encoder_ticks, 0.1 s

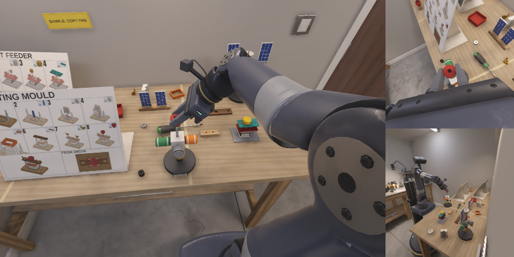R joints -3 6 98 44 71 90, 416 161 1132, 13 66 -74, 98 -19 1, 28. Torso joints 485. Base. Head -5 47. Camera 20 146 1510, 68 -6 -73, -9 -100 0
2019,2114,3160,2545,2851,3074,28,485,0,0,2048,1991,2583

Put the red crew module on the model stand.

2019,2124,3181,2554,2829,3051,0,484,0,0,2048,1992,2583
